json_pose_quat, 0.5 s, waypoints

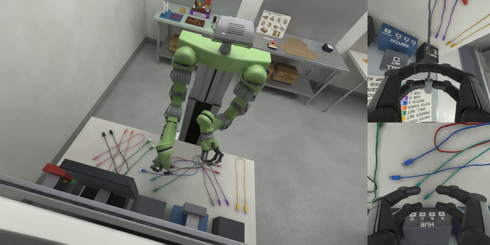R 556 -162 130, 5 0 -100, 0 100 0, 26, tips 18 -21 131, 18 21 131, -18 21 131, -18 -21 131. L 501 101 275, 61 41 -68, -57 82 -1, 0, tips 19 7 129, 18 -4 129, -18 -13 130, -18 14 129. Base. Camera 897 -90 1124, -59 -2 -81, -22 96 14
{"right": {"position": [0.556, -0.162, 0.130], "rotation": [0.026, 0.002, 1.000, 0.001], "gripper": 0.026, "thumb": [0.018, -0.021, 0.131], "index": [0.018, 0.021, 0.131], "middle": [-0.018, 0.021, 0.131], "ring": [-0.018, -0.021, 0.131]}, "left": {"position": [0.501, 0.101, 0.275], "rotation": [0.383, -0.273, 0.875, 0.117], "gripper": 0.000, "thumb": [0.019, 0.007, 0.129], "index": [0.018, -0.004, 0.129], "middle": [-0.018, -0.013, 0.130], "ring": [-0.018, 0.014, 0.129]}, "base": [0.000, 0.000, 0.000]}

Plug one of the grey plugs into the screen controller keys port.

{"right": {"position": [0.556, -0.162, 0.129], "rotation": [0.027, 0.002, 1.000, 0.001]}, "left": {"position": [0.469, 0.089, 0.454], "rotation": [0.568, -0.239, 0.768, 0.176], "thumb": [0.018, -0.014, 0.111], "index": [0.018, 0.027, 0.098], "middle": [-0.018, 0.019, 0.101], "ring": [-0.018, -0.019, 0.102]}}
